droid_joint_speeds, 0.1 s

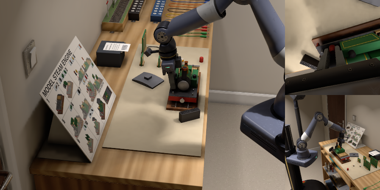R joints -41 43 78 -2 69 -7, 413 298 937, -12 -13 -98, 75 -66 0, 17. Torso joints 517. Base. Camera -872 1251 1904, 71 -45 -54, -53 -85 0

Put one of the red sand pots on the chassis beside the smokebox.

[0.00, 0.01, -0.01, 0.00, 0.01, 0.01, 1.00, -0.001, 0.000, 0.000, 0.00]
